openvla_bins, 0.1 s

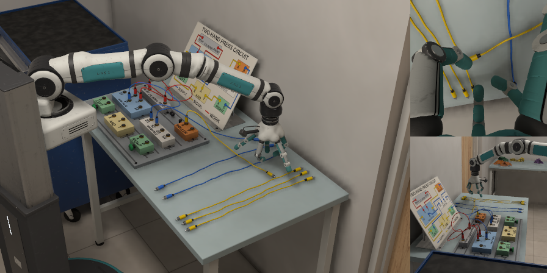R 225 72 2183, 0 83 55, 62 -43 66, 40, tips 0 -28 136, 111 -36 131, 16 23 136, -16 23 136, -111 -36 131. Base. Camera 1346, 0 -83 -55

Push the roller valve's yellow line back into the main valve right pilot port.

128 128 128 128 128 128 209 128 112 126 122 130 131 135 138 127 121 138 127 134 129 131 128 128 128
